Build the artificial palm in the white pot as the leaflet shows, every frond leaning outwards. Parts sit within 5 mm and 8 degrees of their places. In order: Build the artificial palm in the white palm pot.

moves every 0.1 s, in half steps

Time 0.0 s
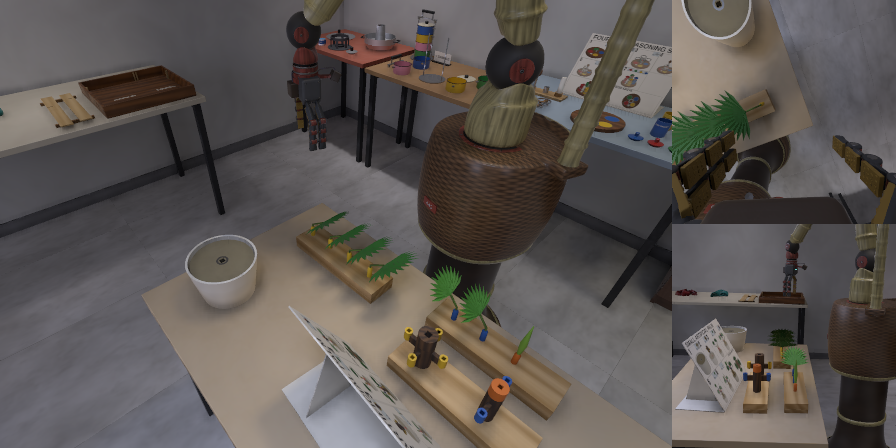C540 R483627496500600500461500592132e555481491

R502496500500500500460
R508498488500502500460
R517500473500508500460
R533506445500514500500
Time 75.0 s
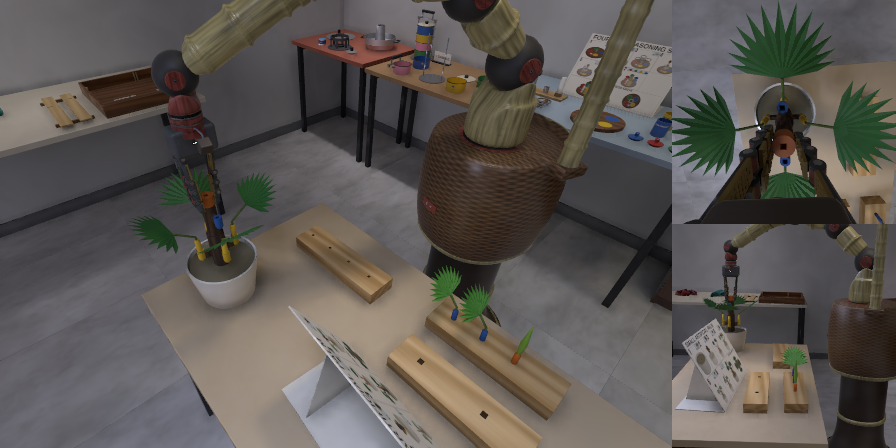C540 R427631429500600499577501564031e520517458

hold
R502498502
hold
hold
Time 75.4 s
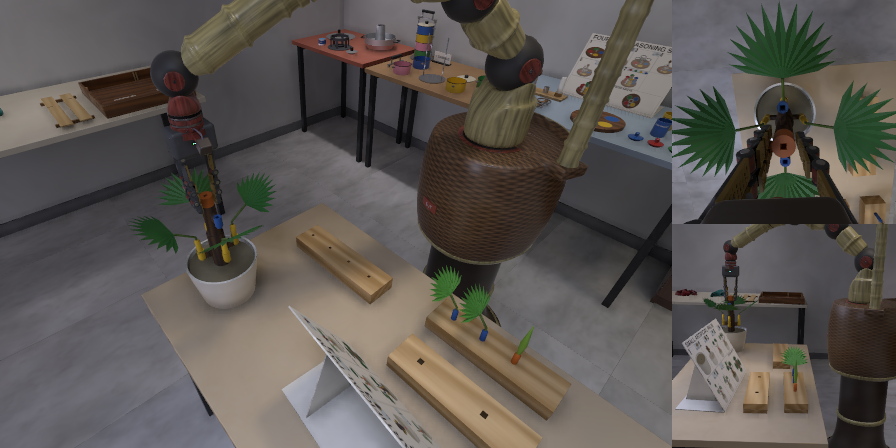C540 R427631429500600499577501564036e520517458

R504494501
R504476501
R504454501
R512424500
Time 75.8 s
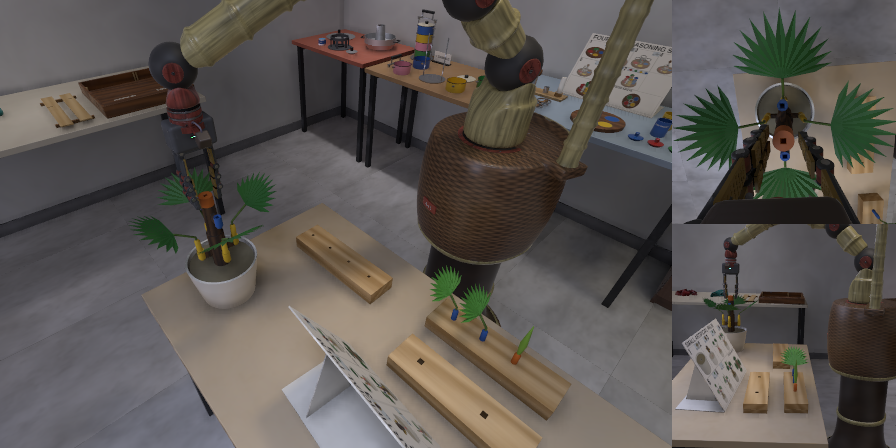C540 R427626429500600499577501564044e521515458

R530408495
R564412484
R595430475
R620458468
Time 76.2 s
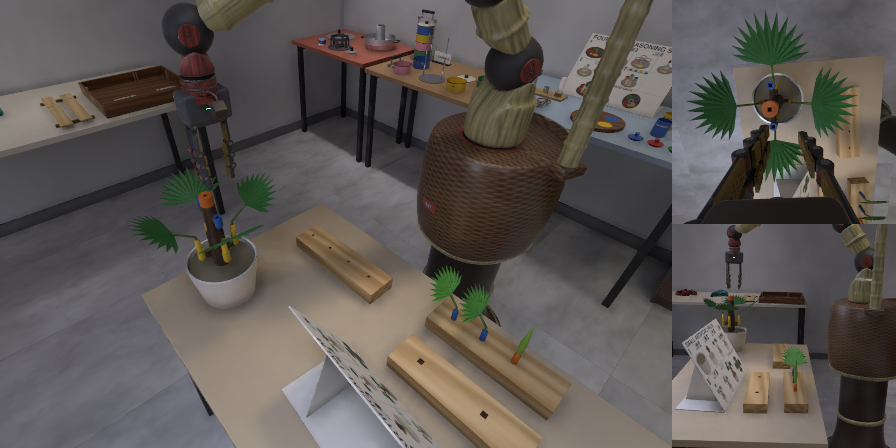C540 R441610425499600499577502564044e532501459

R628480465
R630502465502498498500
R628510465
R628518467
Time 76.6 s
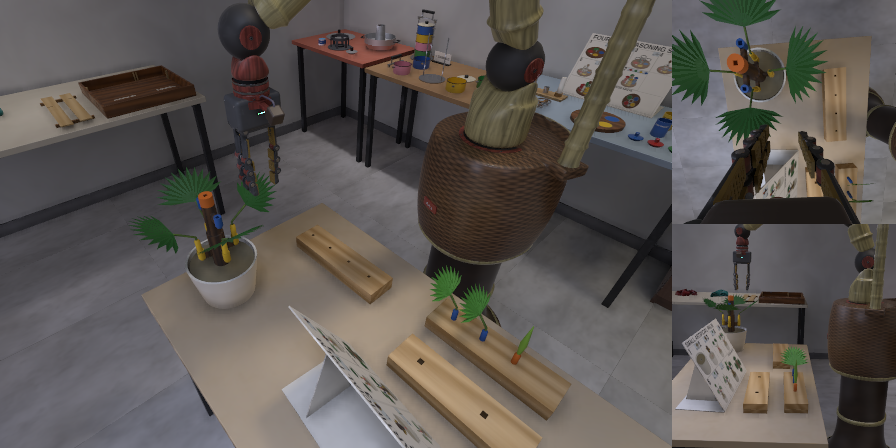C540 R466611417499600500576501565044e548489457

R628522467
R629526469
R628528467
R626532467
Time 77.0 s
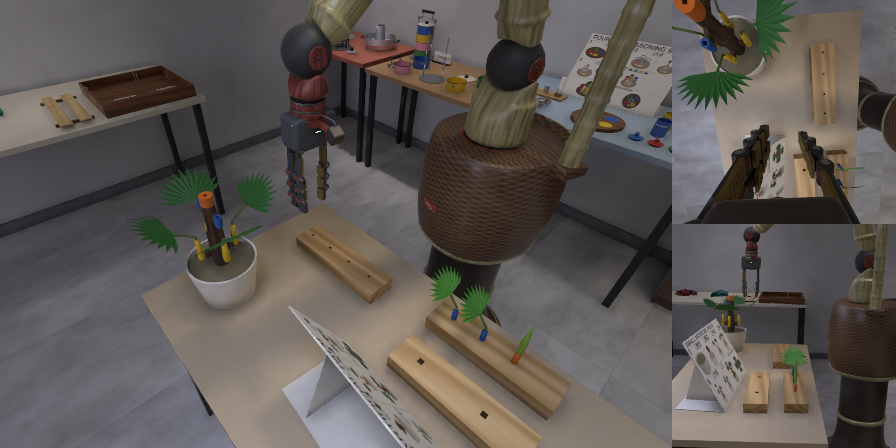C540 R492616410499600500576501565044e561483456

R624536468500498498500
R622538468
R622540468
R623542470
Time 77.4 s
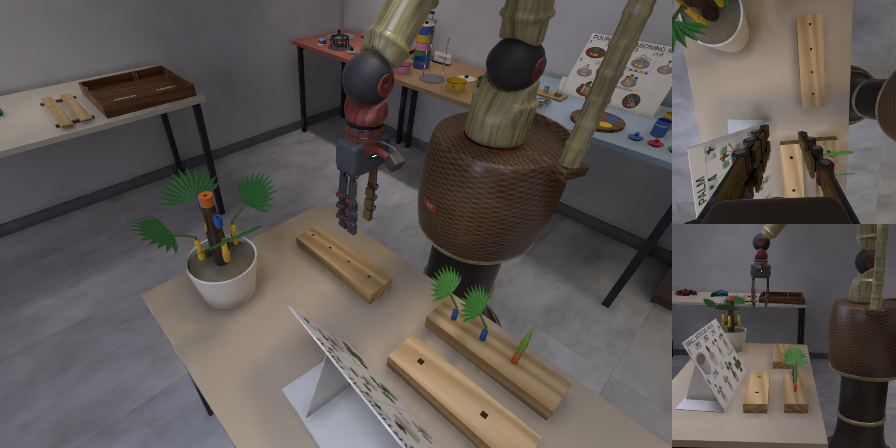C540 R513624403499600500576501565044e571481453

R623544470
R622544468
R620546468
R618546469
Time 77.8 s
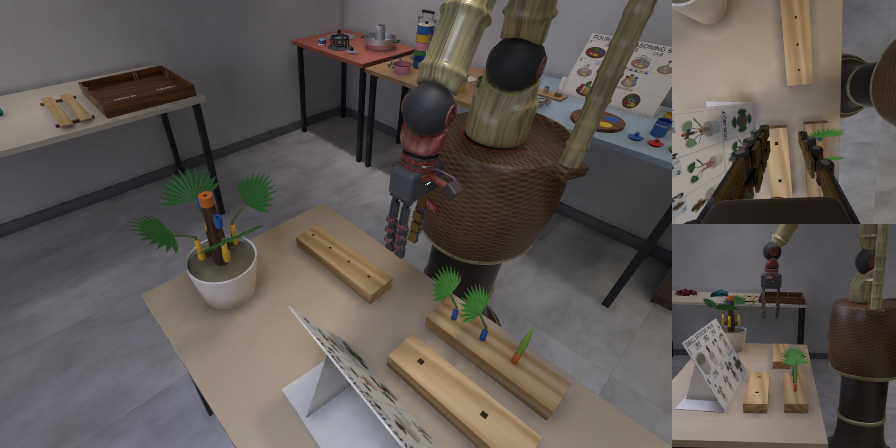C540 R540634395499600500576501565044e579481448

R619550471499498496500
R618552469
R618554469
R618554467
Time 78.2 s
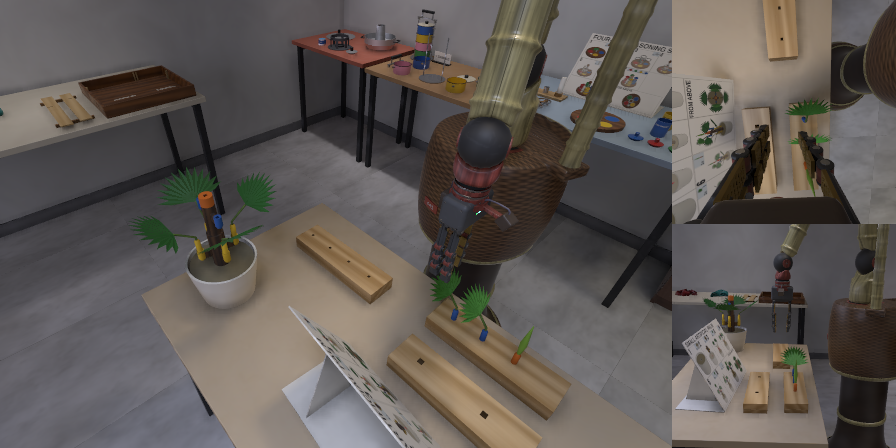C540 R563645388499600501575500566044e586485439

R616556469
R609558472
R597556475
R574548481
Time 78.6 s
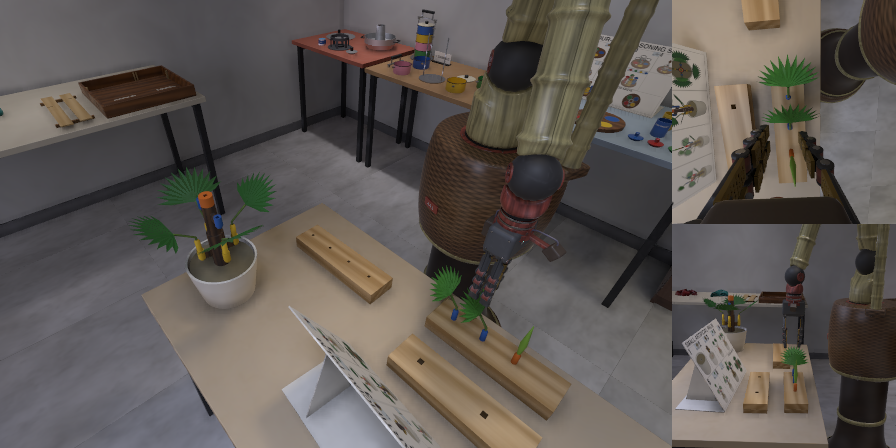C540 R584657382499600501575500566044e595492428

R549536487
R521520494
hold
hold
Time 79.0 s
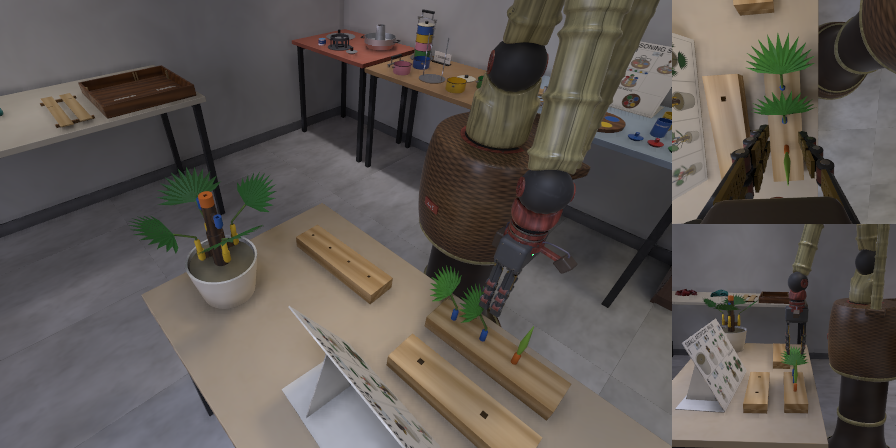C540 R588661381500600500575500566044e597496423

hold
hold
hold
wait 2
R501494504
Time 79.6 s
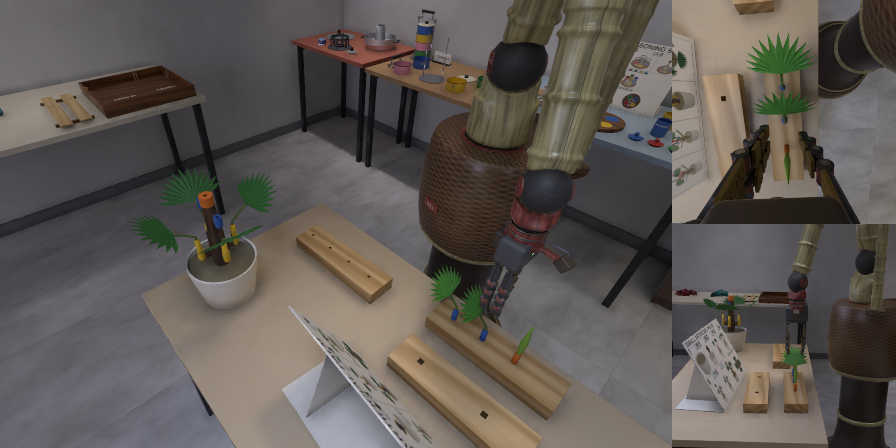C540 R588661381500600500575500566044e597496423

hold
hold
hold
R502518502500498500490
R504542501500496500500
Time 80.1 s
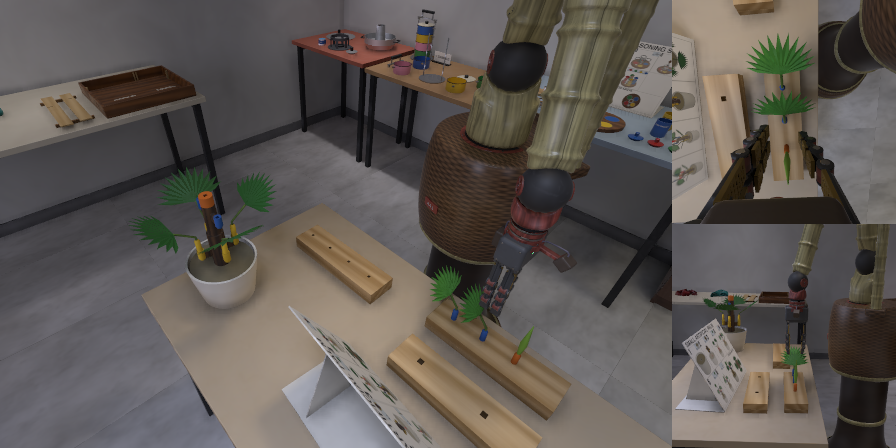C540 R588662381500600500575500566044e597496423

R505578503
R504600501500496500500
R503610506
R501600504
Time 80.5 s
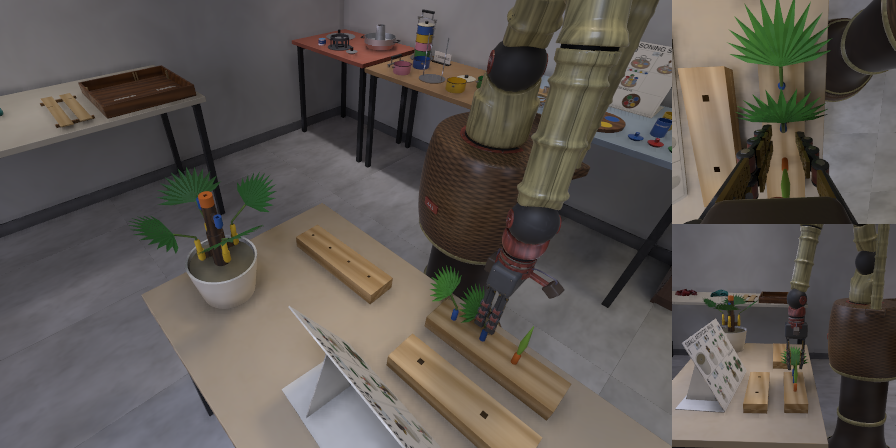C540 R589680381501600501573499568034e595511411

R501578504
R501556504
R501528504
hold
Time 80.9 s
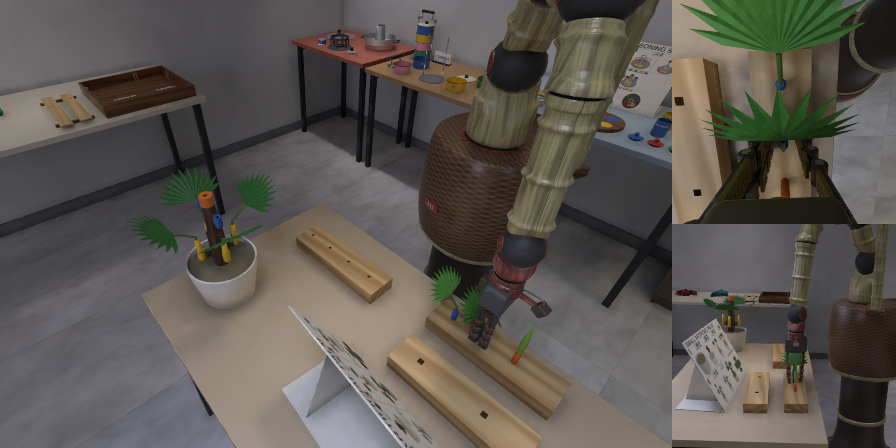C540 R589693381501600501573499568034e594522405

Re501500484
R500496502498500500474
hold
hold
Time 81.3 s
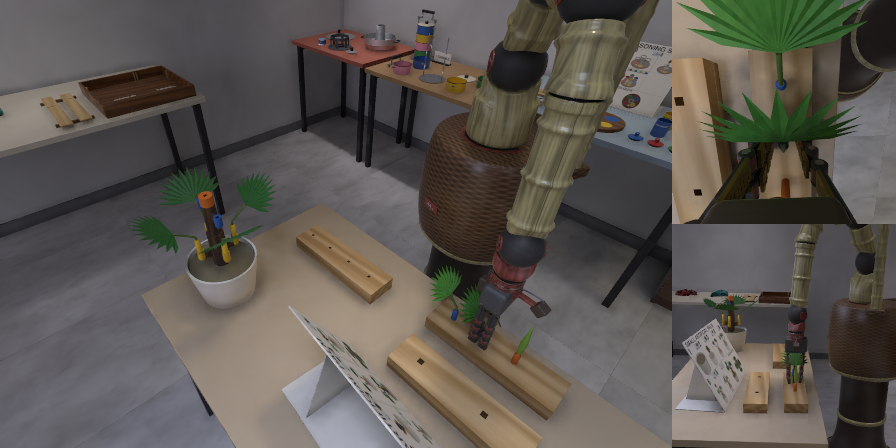C540 R589693381500600500573500568034e594522404

hold
hold
hold
hold
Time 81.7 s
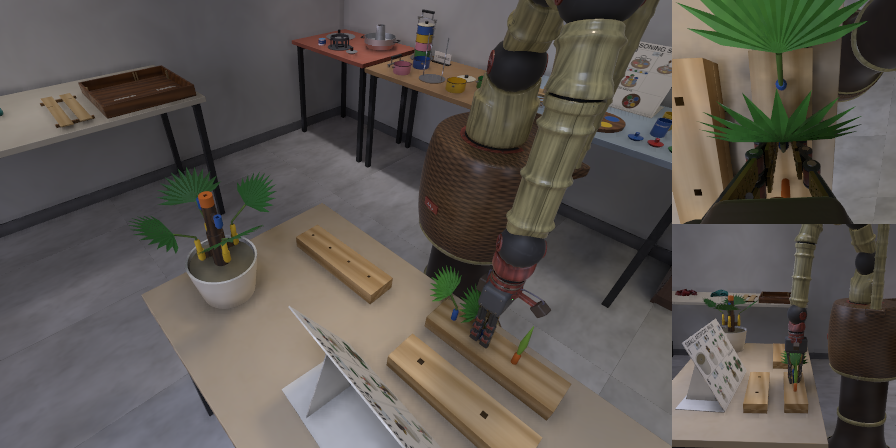C540 R589693381500600500573500568016e594522404

R502496502
hold
hold
hold
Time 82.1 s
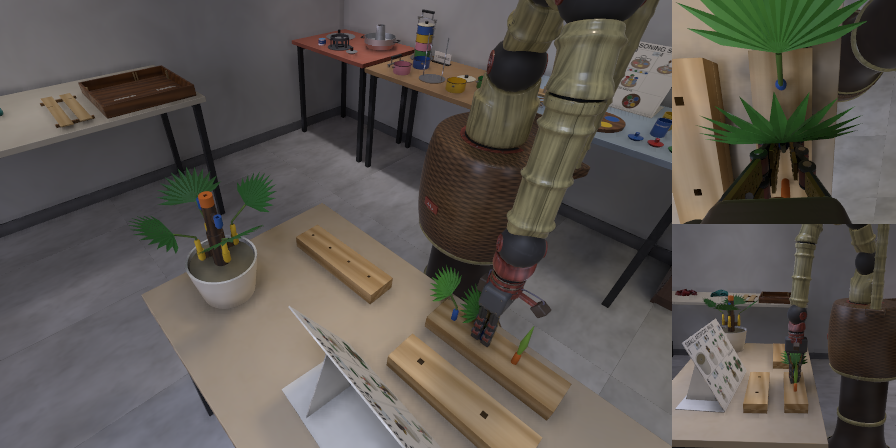C540 R589693381500600500573500568012e594522404

hold
R500478502
R500456502
R497432505
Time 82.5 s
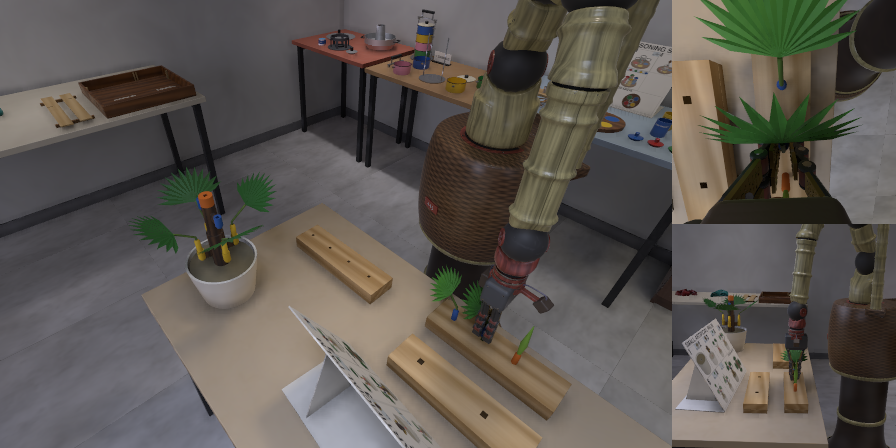C540 R589690381500600500573500568012e594518406

R487420508
R464406515
R441396521502502500500
R417396527
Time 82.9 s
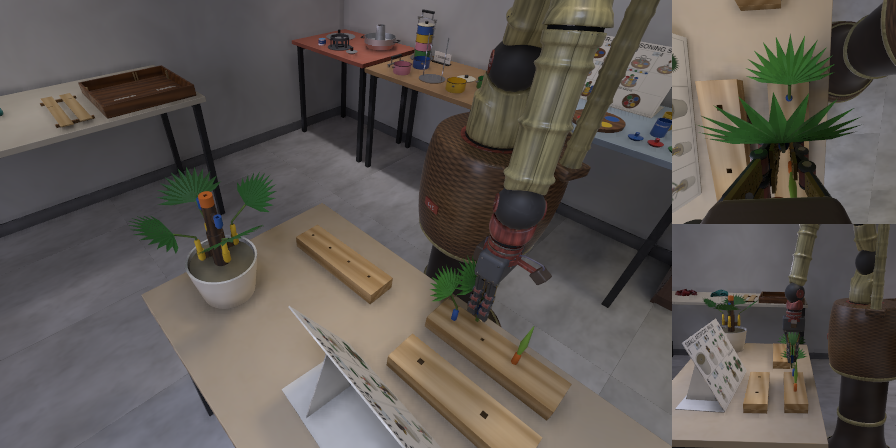C540 R581670384501600499574500568012e591504417

R404404531
R397414537502500502504
R393420535
R389426538
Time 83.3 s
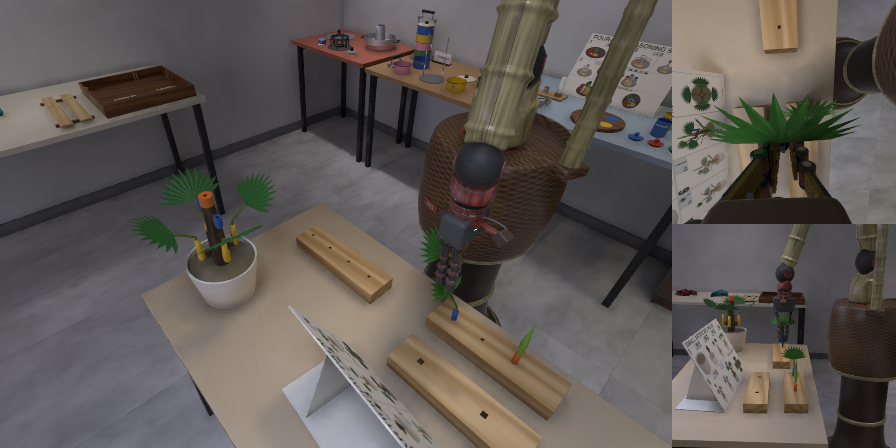C540 R560653391501600499574500568012e583491432

R385430539502502502500
R381434539
R381438539
R379440540
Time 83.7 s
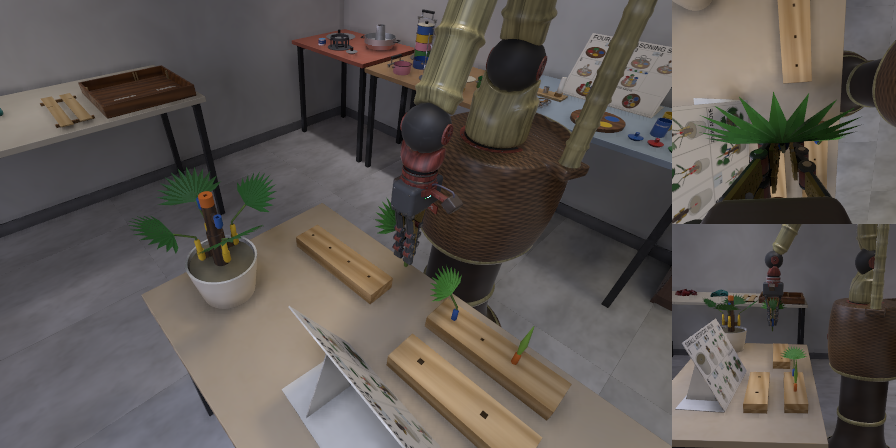C540 R537641398501600499574499567012e576485444

R379444542
R377446540
R377448542500502502500
R375450540
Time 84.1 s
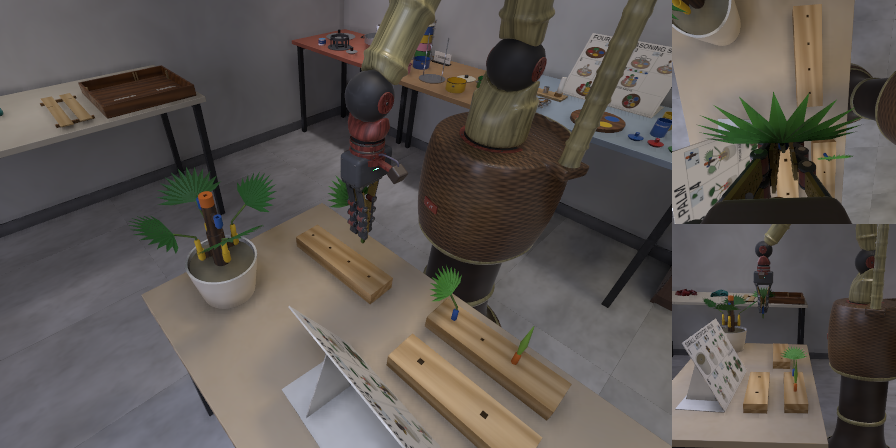C540 R513630406501600499575500566012e568483451

R374452543
R374456543
R374456543503502504500
R374458543
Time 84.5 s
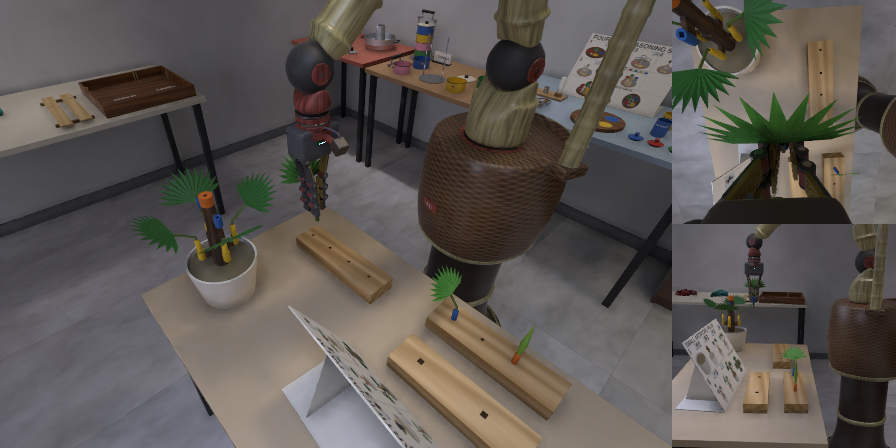C540 R491623414501600499575500566012e559484456

R374460543
R372462543
R372466543500502502500
R372468543
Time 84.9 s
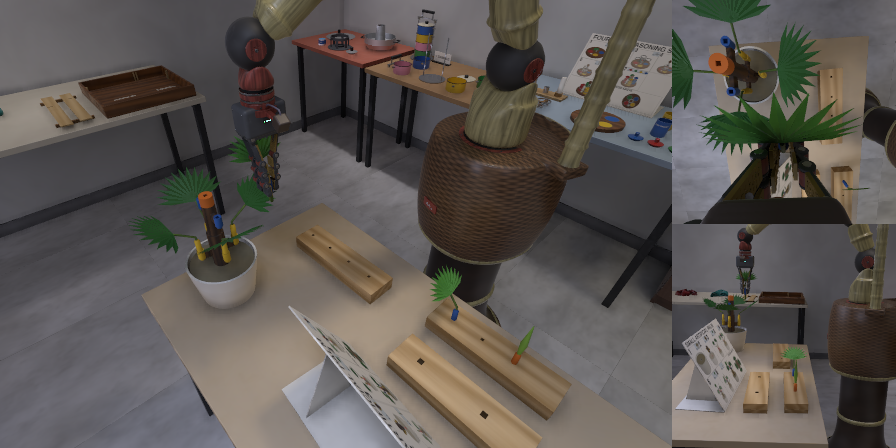C540 R462615423501600500576499565012e547489458

R374472543
R374476545
R372482545
R372490543500502502500
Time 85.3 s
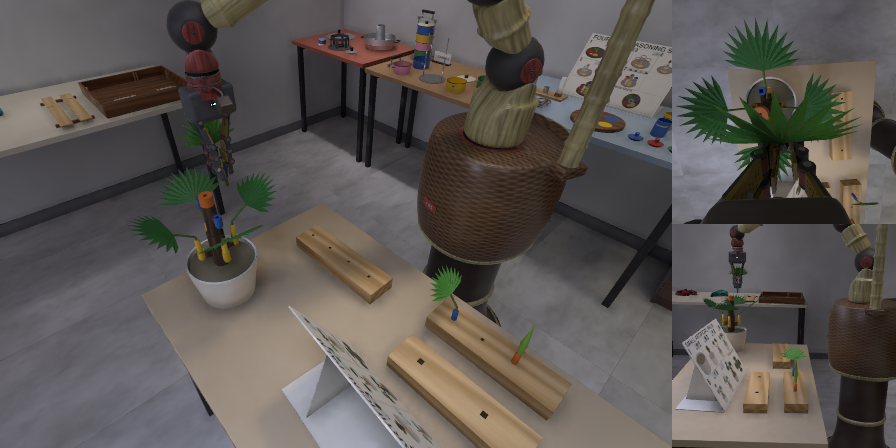C540 R440611431501600500576499565012e532500461

R377502540
R402522534
R433538524
R470546512
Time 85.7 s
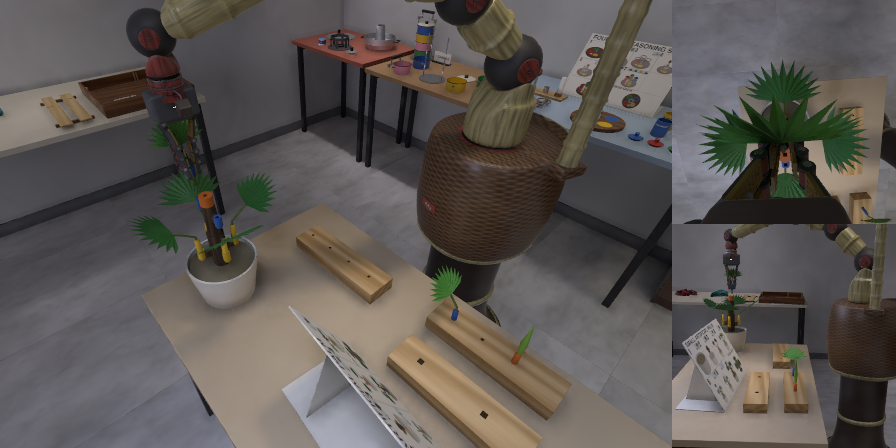C540 R418617438501600500577499564012e518516463

R491542504
R504528499
hold
hold
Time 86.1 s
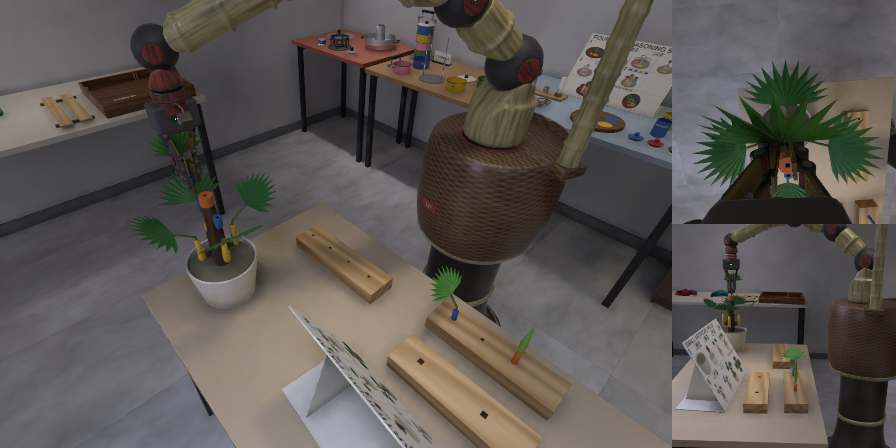C540 R418622438500600500577500564012e516519463

hold
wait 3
R504496501
hold
hold
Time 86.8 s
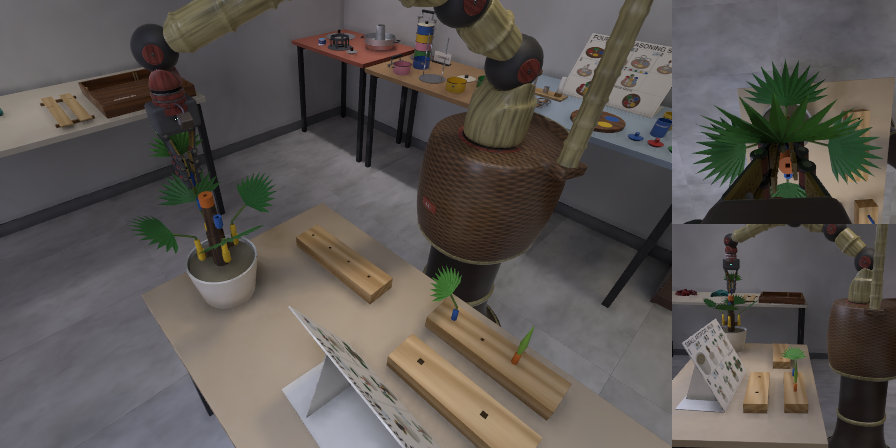C540 R418622438500600500577500564012e516519463

hold
R506498501
R510500498
R512502498
R512502498500502502500
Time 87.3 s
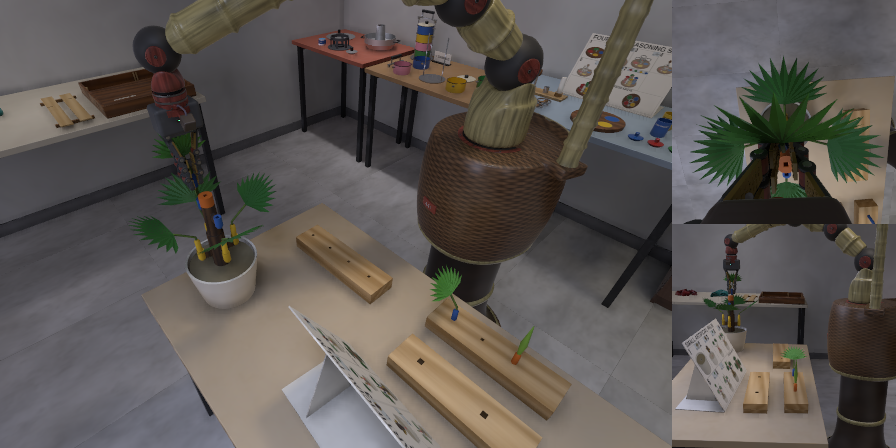C540 R419623438500600500577500564012e517518462

R508504499
R506506499
R504508499
R502510502
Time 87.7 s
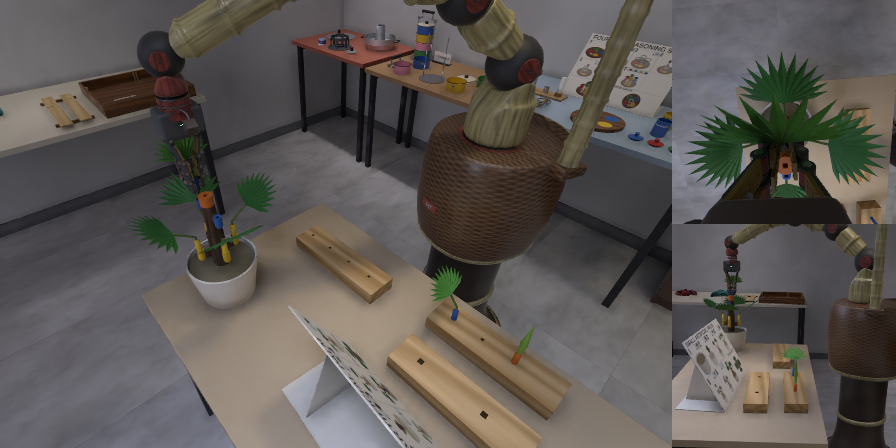C540 R420625438499600501577500564012e517518462

R502508502
R502508502
R502506502
R504508501
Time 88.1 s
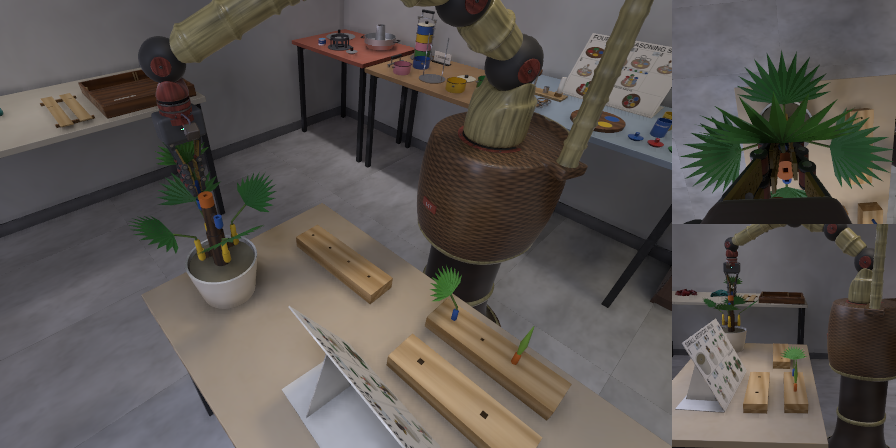C540 R420627438499600501577500564012e516519462

R502508502
R502510500
R502510500
R504510501
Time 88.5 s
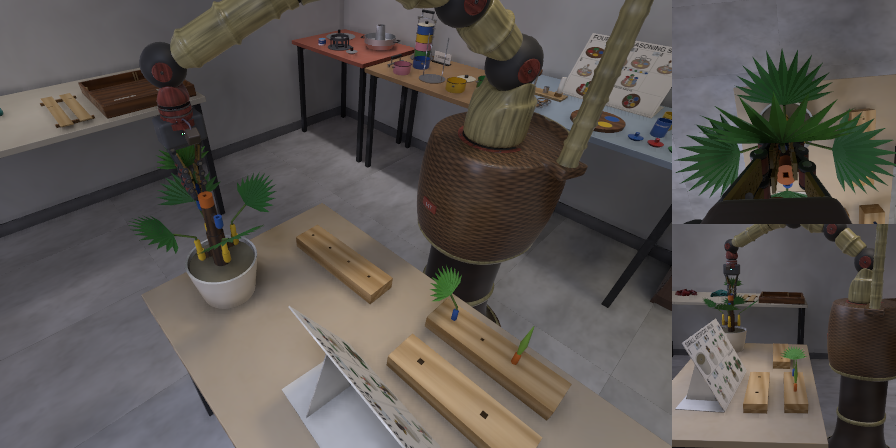C540 R419630438499600501577500564012e516521462

R504508501
R504508501
R502506502
hold
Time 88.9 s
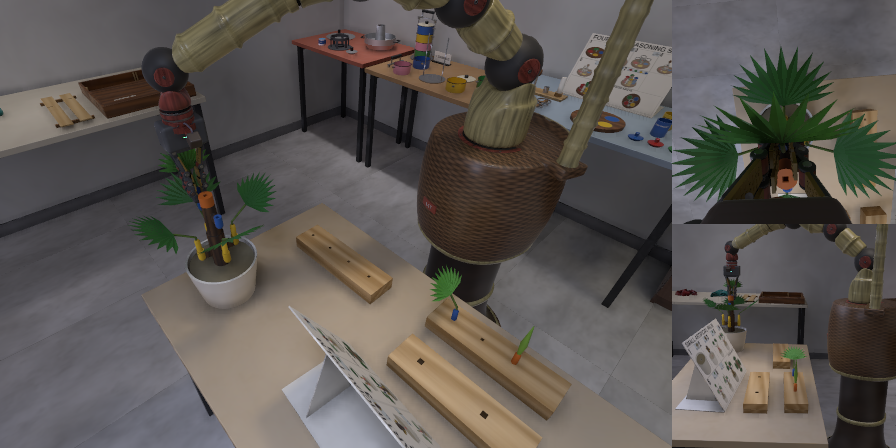C540 R420632438499600501577500564012e516521462

hold
hold
R504496499500500500514
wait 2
R502496502
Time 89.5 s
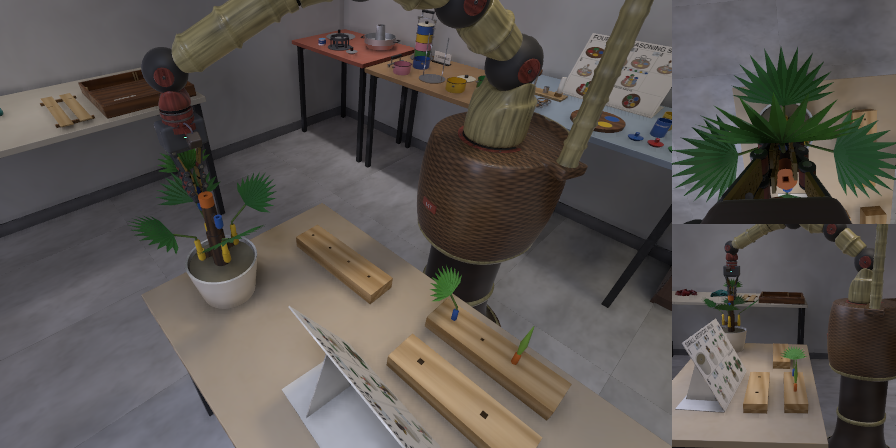C540 R420631438499600501577500564012e516521462

hold
R502492502
R502474502
R502450502
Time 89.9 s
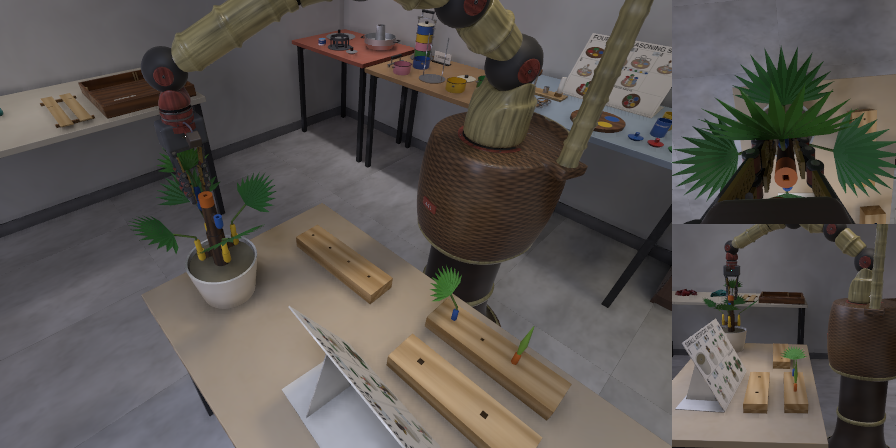C540 R420631438499600501577500564026e516521462

R502414502
R508388501500500500518
R524378496
R549390489
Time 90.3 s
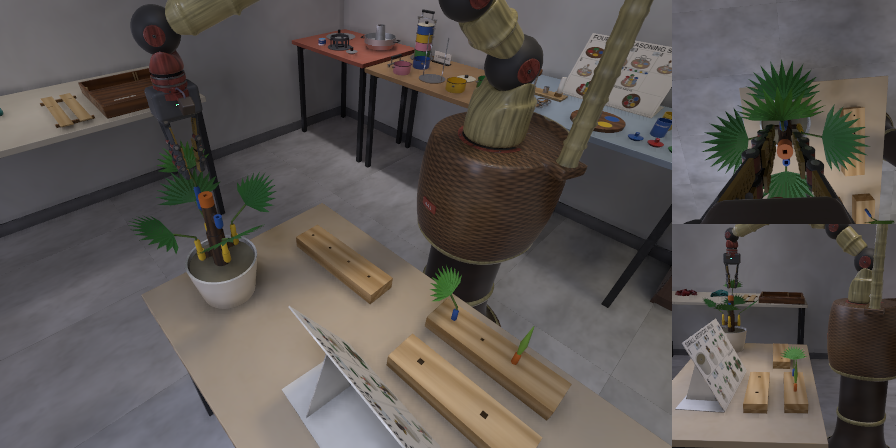C540 R420614438499600501577500564026e521511463

R584420479
R613450472500498498500
R632482468
R636502468
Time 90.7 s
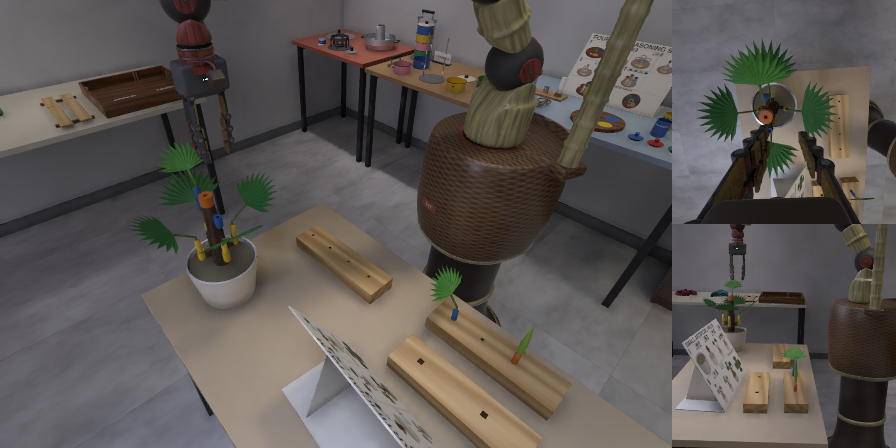C540 R441600432499600500577501564044e537494463

R636518468
R632528468
R631532469500498498500
R631538471
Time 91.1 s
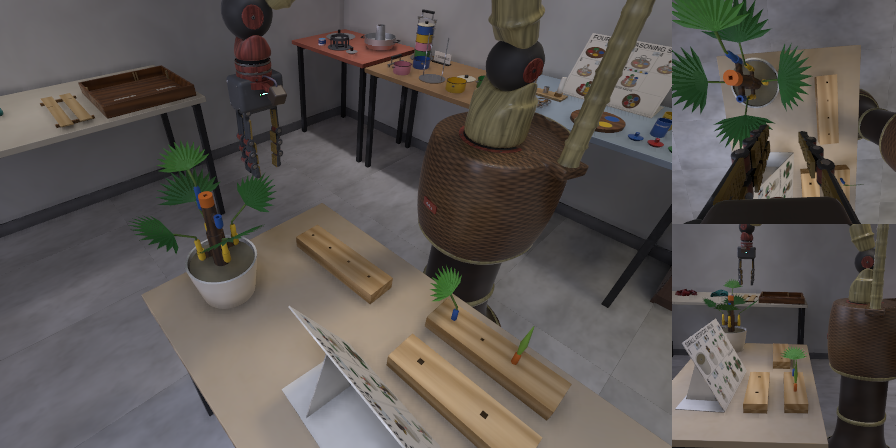C540 R464604426499600501576501564044e553484461

R631540471
R629544473
R627546471
R625548472
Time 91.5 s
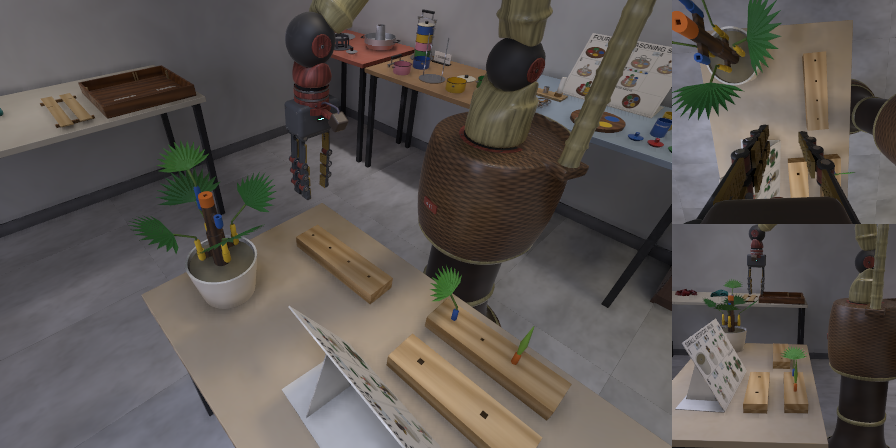C540 R493614418499600501576501565044e565480460

R625550472500498498500
R623552474
R623554474e526500473
R623556472e523504469
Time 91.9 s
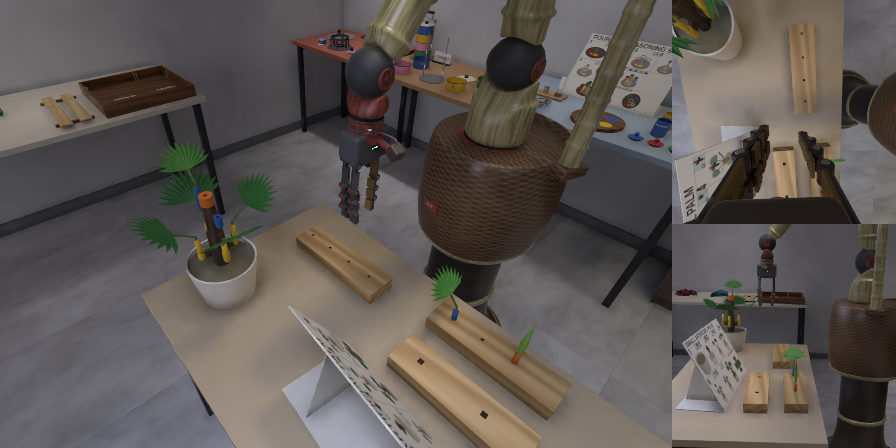C540 R517625412499600501575500566044e574479456

R623558470497498496500e522510466
R623562472e522518462
R619560473e523520457
R619562473e523524449
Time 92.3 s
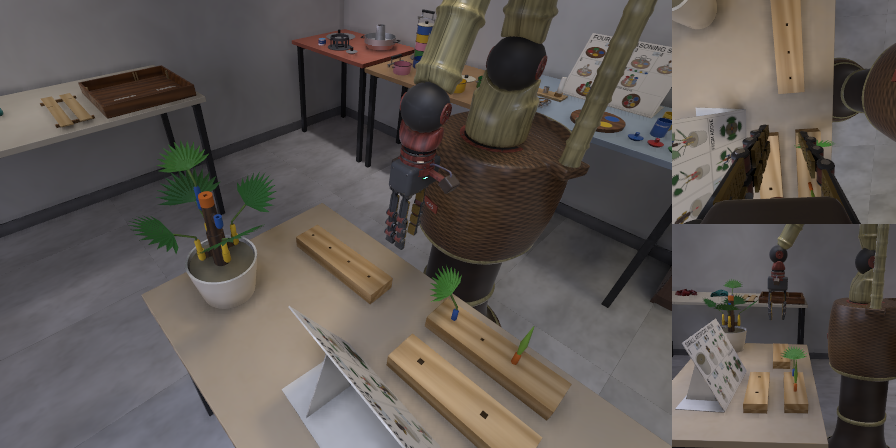C540 R542638405499600501575500566044e579481449

R619564473e524528443
R617566473498498498500
R609566474
R599566476
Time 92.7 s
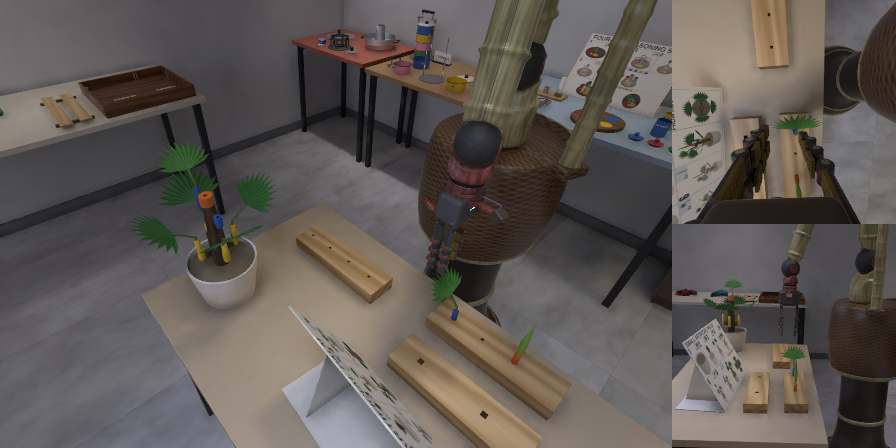C540 R565651399499600501574500567044e585487438

R576556482
R549542489
R521522494
hold
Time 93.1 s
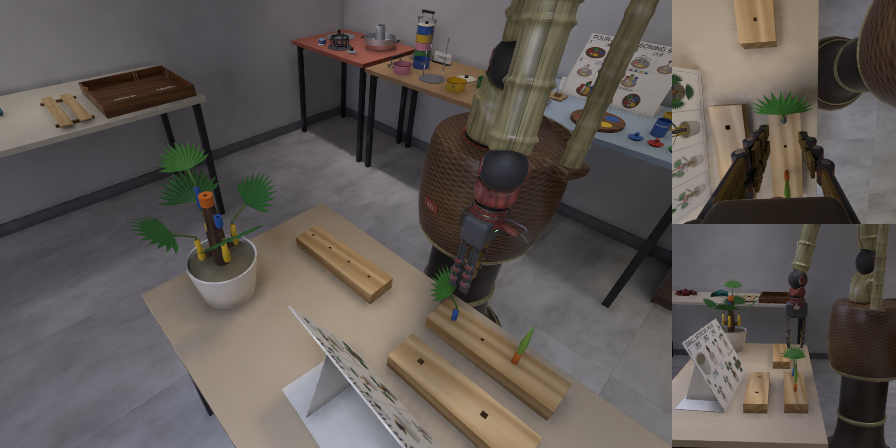C540 R576661396500600500574500567044e589493430

hold
R500496502
hold
R502508502500500500490
